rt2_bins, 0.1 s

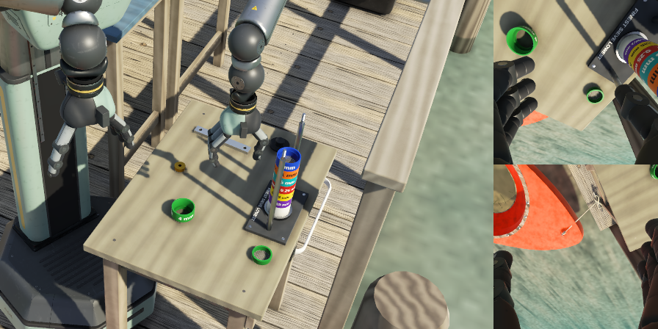R 497 -245 433, 0 0 -100, 0 100 0, 126, tips 0 -75 145, 23 74 147, 0 74 147, -23 74 147. L 509 142 210, 0 1 -100, 59 81 1, 80, tips 0 49 145, 23 -47 147, 0 -48 147, -23 -48 146. Base. Camera 1297 -750 1334, -46 55 -70, 69 72 11

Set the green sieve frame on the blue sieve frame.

0 128 128 128 128 128 128 0 128 128 128 128 128 128 128 128 128 128 128 128 121 119 114 128 128 128 92 128 128 128 128 128 128 128 128 128 128 128 128 128 128 128
